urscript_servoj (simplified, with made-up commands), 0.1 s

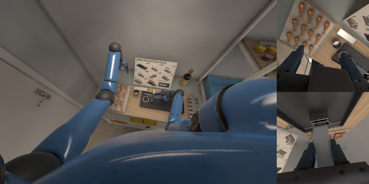R joints 37 2 85 56 -98 -100, 449 -263 119, 35 76 -55, -91 42 -1, 39. L joints -21 48 66 0 -114 21, 638 -3 316, 0 0 -100, 0 -100 0, 94. Torso joints 845. Base. Head -14 60. Camera 95 -16 904, 48 -12 -87, -24 -97 0
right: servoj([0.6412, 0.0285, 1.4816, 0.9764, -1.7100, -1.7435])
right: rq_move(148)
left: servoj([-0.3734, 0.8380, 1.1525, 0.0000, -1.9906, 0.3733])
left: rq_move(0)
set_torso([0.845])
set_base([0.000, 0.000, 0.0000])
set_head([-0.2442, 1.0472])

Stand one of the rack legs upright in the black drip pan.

right: servoj([0.6432, 0.0334, 1.4598, 0.9716, -1.7066, -1.7516])
right: rq_move(174)
left: servoj([-0.3734, 0.8375, 1.1534, 0.0000, -1.9910, 0.3733])
set_base([0.000, 0.000, 0.0001])
